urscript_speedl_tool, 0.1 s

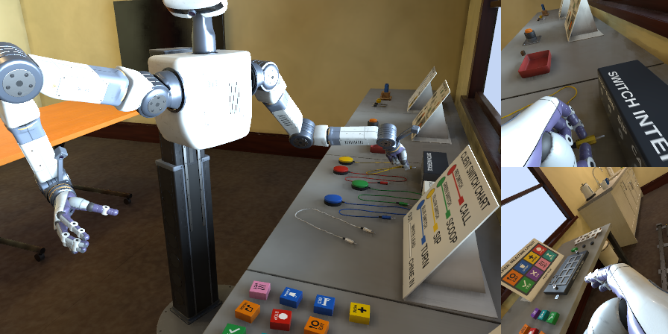R -356 425 798, 93 31 -21, -23 5 -97, 96, tips 15 -12 123, 21 106 124, 4 106 125, -13 107 122, -28 104 102. L 625 586 1510, 44 89 -12, -26 0 -97, 0, tips 17 -35 106, 19 -56 108, 7 -45 63, -10 -43 56, -22 -42 51. Base. Camera 620, -1 35 94, 100 3 0

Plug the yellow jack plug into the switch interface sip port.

speedl(in_tool([0.000, 0.000, 0.000, 0.00, 0.00, 0.00]), a=5) # right
rq_move(0) # right
set_thumb([0.000, 0.000, 0.000]) # right
set_index([0.000, 0.000, 0.000]) # right
set_middle([0.000, 0.000, 0.000]) # right
set_ring([0.000, 0.000, 0.000]) # right
set_little([0.000, 0.000, 0.000]) # right
speedl(in_tool([0.000, 0.000, 0.000, 0.00, 0.00, 0.00]), a=5) # left
rq_move(255) # left
set_thumb([0.000, 0.000, 0.000]) # left
set_index([0.000, 0.000, 0.000]) # left
set_middle([0.000, 0.000, 0.000]) # left
set_ring([0.000, 0.000, 0.000]) # left
set_little([0.000, 0.000, 0.000]) # left
set_base([0.000, 0.000, 0.00])
